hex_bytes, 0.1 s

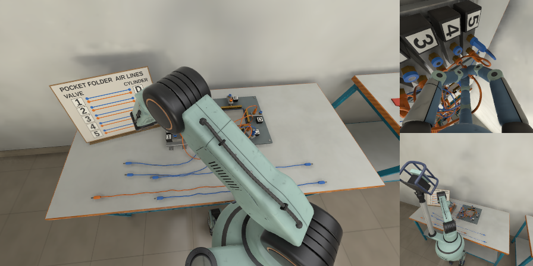R -110 655 499, 45 65 61, 35 -76 55, 1, tips 0 -4 143, 10 3 145, -10 3 145. Base. Head -5 60. Camera 1551, 0 87 50, 100 0 0

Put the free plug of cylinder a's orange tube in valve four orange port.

7F97F57F4800800800FFF800800800800800800800800800800800800800800
